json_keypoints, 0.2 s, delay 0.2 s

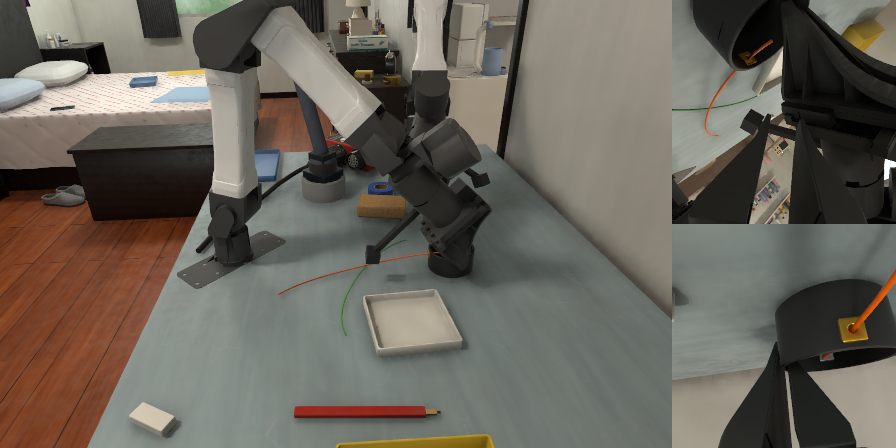R 399 -100 30, 43 54 -72, -79 62 0, 5. L 331 -80 98, 33 -80 -49, 61 -22 76, 21. Camera 669 -680 441, -60 64 -48, 74 67 -3
{"right": {"points": [347.6, -165.4, 116.6, 408.9, -108.1, 30.0, 389.6, -92.8, 29.9]}, "left": {"points": [291.4, 16.7, 157.3, 343.9, -84.2, 113.9, 318.9, -75.3, 82.6]}}

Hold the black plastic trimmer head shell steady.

{"right": {"points": [347.6, -165.4, 116.6, 407.1, -106.6, 30.0, 391.4, -94.2, 29.9]}, "left": {"points": [285.9, 30.8, 168.4, 337.2, -69.2, 121.4, 311.8, -59.4, 90.8]}}
